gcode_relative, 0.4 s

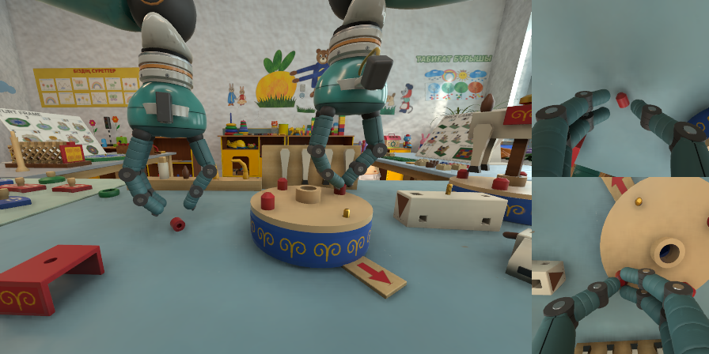R 453 -69 72, 1 1 -100, -8 100 0, 0, tips 0 -9 143, 12 8 145, -12 6 145. L 413 165 42, -4 3 -100, 42 -91 -4, 23, tips 0 20 146, 12 -19 146, -12 -19 147. Base. Head 6 12. Camera 178 10 128, 97 11 -21, 11 -99 0

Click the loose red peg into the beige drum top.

T1 G91 G1 X0.0 Y-0.3 Z0.9 A0.0 B0.0 C0.0 S15.8
T1 M100 (thumb) 0.0 -9.7 1.3
T1 M100 (index) 0.0 8.7 1.2
T1 M100 (middle) 0.0 10.5 1.0
T2 G91 G1 X0.5 Y0.3 Z0.1 A0.0 B0.0 C0.0 S22.7
